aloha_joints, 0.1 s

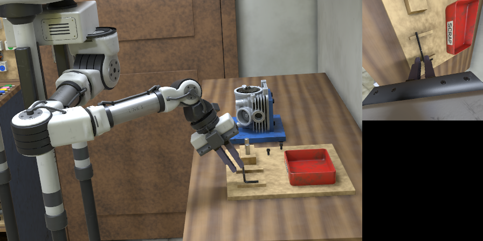R joints 107 83 -91 138 68 -69 -58, 606 -193 58, 50 1 -87, 87 2 50, 11. Torso joints 643. Base. Camera 628 -1573 657, -10 94 -32, 99 8 -8
[1.865, 1.444, -1.594, 2.417, 1.192, -1.203, -1.005, 0.10, 0.643, 0.000, 0.000, 0.000]

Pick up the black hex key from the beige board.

[1.850, 1.415, -1.639, 2.393, 1.137, -1.182, -1.006, 0.10, 0.643, 0.000, 0.000, 0.000]
